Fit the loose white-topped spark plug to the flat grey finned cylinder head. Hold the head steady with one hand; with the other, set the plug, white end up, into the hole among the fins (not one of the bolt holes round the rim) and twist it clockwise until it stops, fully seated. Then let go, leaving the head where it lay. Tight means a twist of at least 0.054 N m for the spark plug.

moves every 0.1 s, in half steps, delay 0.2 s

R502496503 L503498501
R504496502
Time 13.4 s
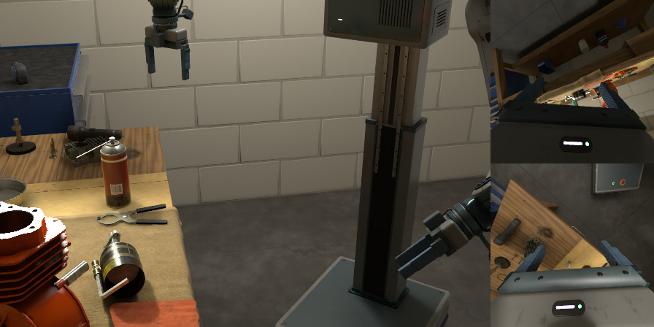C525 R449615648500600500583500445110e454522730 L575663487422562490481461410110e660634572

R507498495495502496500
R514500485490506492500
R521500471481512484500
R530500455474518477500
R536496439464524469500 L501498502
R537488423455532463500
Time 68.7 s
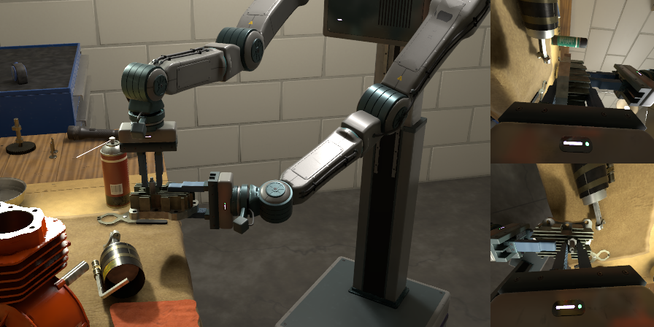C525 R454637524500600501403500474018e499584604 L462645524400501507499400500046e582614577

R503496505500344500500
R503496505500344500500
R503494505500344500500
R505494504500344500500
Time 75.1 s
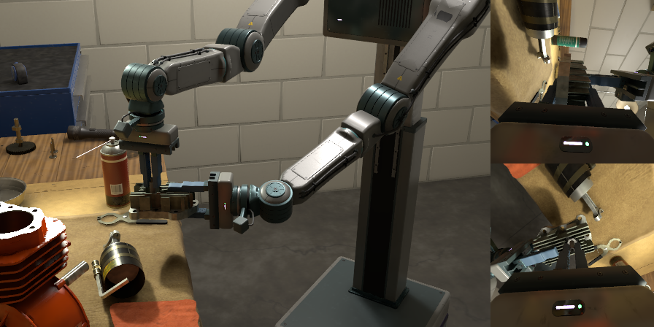C525 R454637525500600500405500530010e499585604 L462645524400501507499400500046e582614577

R504496502500500500510
R504496502500500500508
hold
hold
R505496507500492500500
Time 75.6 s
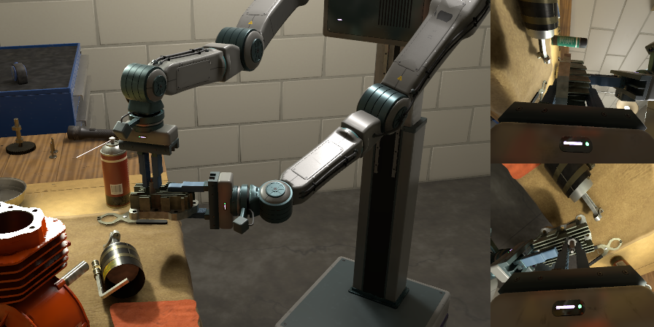C525 R453637524500600500405500530020e499584604 L462645524400501507499400500046e582614577

R505496507500454500500
R505496507500408500500
R503494505498372501500
R505494504498354501500
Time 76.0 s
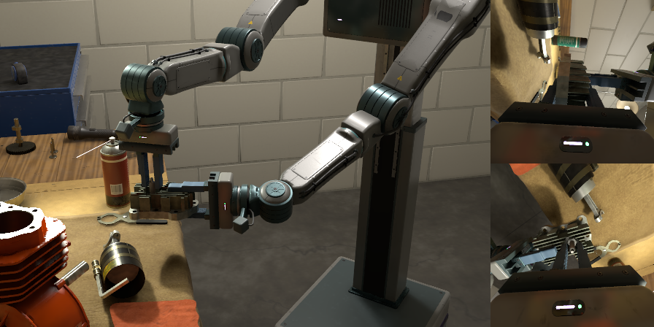C525 R453637525501600500401501512018e499584604 L462645524400501507499400500046e582614577

R505494504500348500500
R505494504500346500500
R505494504500344500500
R503496505500344500500
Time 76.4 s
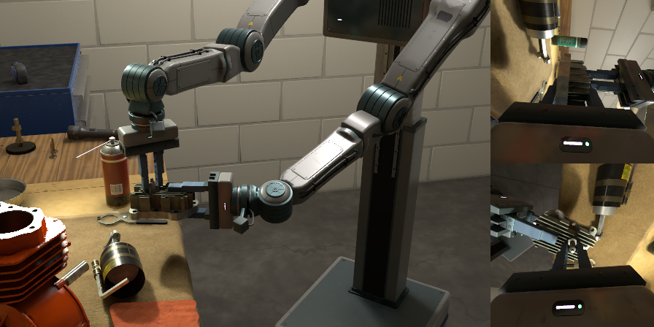C525 R454637525500600500422500438018e499584604 L462645524400501507499400500046e582614577

R503496505500344500500
R503496505500344500500
R503494505500344500500
R505494504500344500500
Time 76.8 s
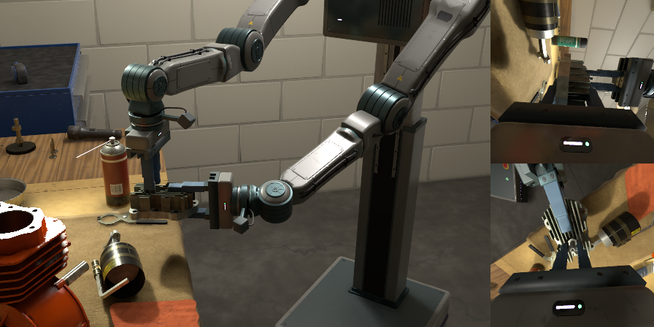C525 R453637525500600500494500400018e499585604 L462645524400501507499400500046e582614577

R505496504500344500500
R505496504500344500500
R505496504500344500500
R503494505500344500500
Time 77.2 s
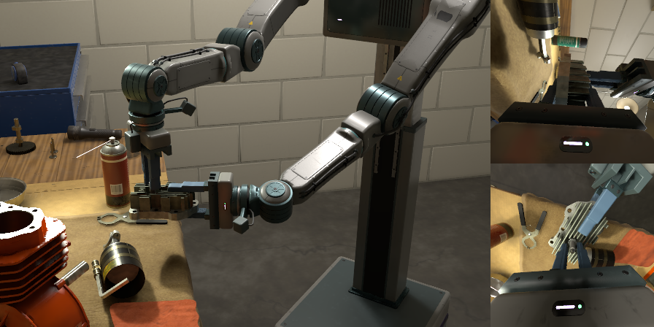C525 R454637524500600500570500429018e499585604 L462645524400501507499400500046e582614577

R503494505500344500500
R503494505500344500500
R503496505500344500500
R505496504500344500500
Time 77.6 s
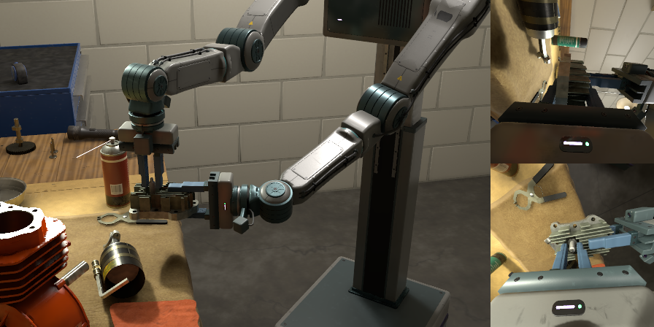C525 R453637525500600500600500504018e499585604 L462645524400501507499400500046e582614577

R505496504500344500500
R505494504500344500500
R505494504500344500500
R503494505500344500500
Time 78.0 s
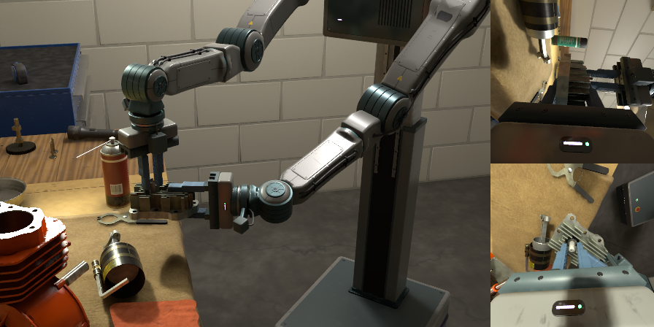C525 R454637524500600500555500583018e499585604 L462645524400501507499400500046e582614577

R503496505500344500500
R503496505500344500500
R503496505500344500500
R503494505500352500500
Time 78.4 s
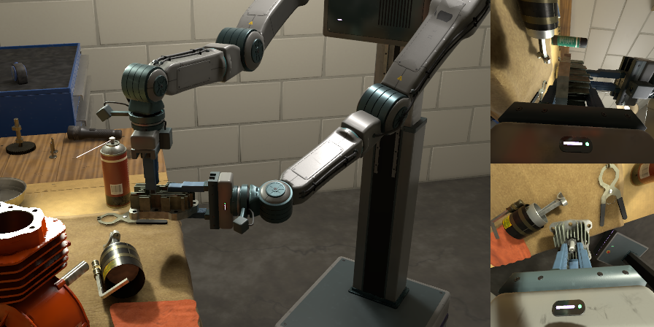C525 R454637525500600500485500599018e499584604 L462645524400501507499400500046e582614577

R505494504500392500500
R505494504500436500500
R505496504
R503496505500492500482
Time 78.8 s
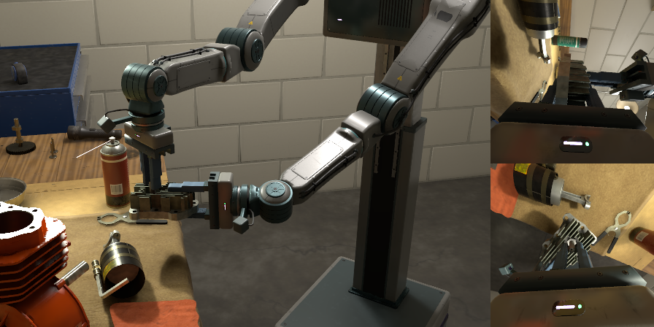C525 R453637525500600501428499570018e499584604 L462645524400501507499400500046e582614577

hold
hold
hold
hold
